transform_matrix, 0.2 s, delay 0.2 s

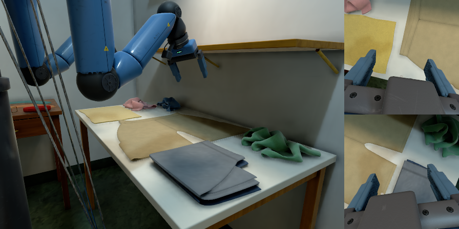R 452 -223 288, 51 -3 -86, 25 -95 18, 94. L 458 244 290, 50 3 -86, -25 -95 -18, 94. Base. Camera -216 -701 350, 74 63 -25, 65 -76 0
right matrix: 0.826 0.248 0.507 0.452 0.307 -0.951 -0.034 -0.223 0.473 0.184 -0.862 0.288; gripper: 0.094
left matrix: 0.826 -0.251 0.504 0.458 -0.310 -0.950 0.034 0.244 0.471 -0.184 -0.863 0.290; gripper: 0.094
base: 0.000 0.000 0.000

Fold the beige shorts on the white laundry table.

right matrix: 0.917 0.093 0.387 0.435 0.109 -0.994 -0.020 -0.224 0.383 0.061 -0.922 0.234
left matrix: 0.922 -0.096 0.375 0.437 -0.111 -0.994 0.018 0.232 0.371 -0.059 -0.927 0.236
